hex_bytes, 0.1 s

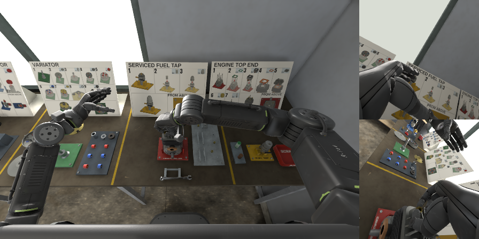R -56 490 303, 0 100 0, -91 0 42, 1, tips 17 29 90, 16 49 92, 5 36 60, -8 33 54, -18 33 48. L -254 378 377, 90 22 38, 35 17 -92, 81, tips 13 10 103, 18 -89 104, 3 -89 105, -11 -90 102, -24 -88 86. Base. Head 0 53. Camera 676, 0 80 60, 100 0 0

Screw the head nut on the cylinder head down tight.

800800800800800800EDF7ED8098088147FA807800800800800800800800800800800800800800800800000800800800800800800800800800800800800800800800800800800800800
